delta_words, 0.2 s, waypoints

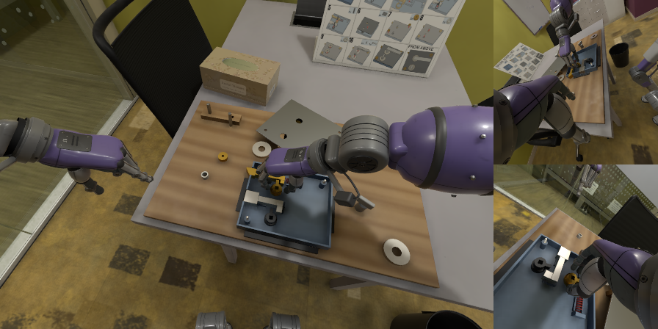R 73 463 231, -2 100 1, -94 -2 35, 31, tips 15 24 125, 24 70 125, 7 71 125, -10 41 65. L -242 382 196, 0 100 0, -96 0 -28, 53, tips 15 -1 124, 15 -94 127, 6 -43 74, -10 -40 66. Base. Head 0 58. Camera 1246, 0 85 53, 100 0 0

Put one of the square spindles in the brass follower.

R right 7 up 25 near 1 open 1t500500500i500500500m500500500r500500500 L right 19 down 3 away 25 ccw 1 close 12t500488500i500504498m500500500r500500500 B500500500
